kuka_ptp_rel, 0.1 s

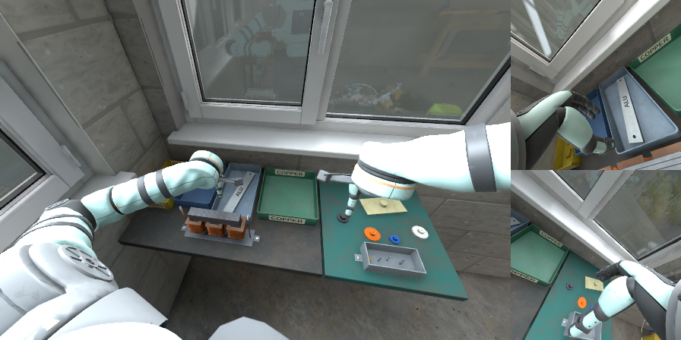R joints 122 34 -110 110 -129 70 -89, 462 6 303, 0 0 -100, 100 0 0, 81, tips 13 -10 103, 18 89 104, 3 90 105. L joints 14 62 -19 124 62 -110 111, 421 372 179, 0 1 -100, -81 -58 -1, 46, tips 13 -10 104, 18 -69 106, 4 -68 106. Torso joints 308. Base. Camera 99 44 681, 62 37 -69, 49 -87 -3

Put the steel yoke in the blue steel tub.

L: PTP_REL {A1 -4.20, A2 2.33, A3 1.95, A4 3.07, A5 -1.16, A6 5.01, A7 -3.78}
L: GRIP(46.8)
